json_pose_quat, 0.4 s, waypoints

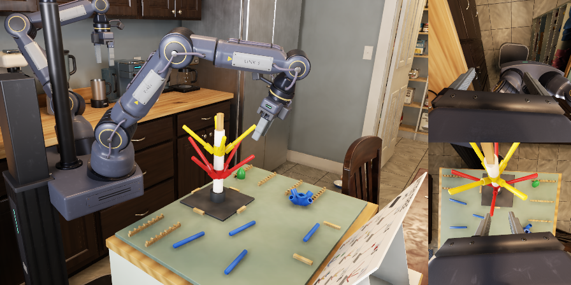R 341 -547 272, -12 38 -92, 95 31 0, 40. L 250 250 407, 0 0 -100, 0 -100 0, 110. Base. Camera -404 -1168 580, 64 70 -33, 74 -67 2
{"right": {"position": [0.341, -0.547, 0.272], "rotation": [0.163, -0.575, -0.793, -0.120], "gripper": 0.040}, "left": {"position": [0.250, 0.250, 0.407], "rotation": [0.001, -1.000, 0.000, 0.001], "gripper": 0.110}, "base": [0.000, 0.000, 0.000]}

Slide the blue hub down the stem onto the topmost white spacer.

{"right": {"position": [0.378, -0.557, 0.245], "rotation": [0.171, -0.383, -0.905, -0.073]}, "left": {"position": [0.251, 0.250, 0.407]}}
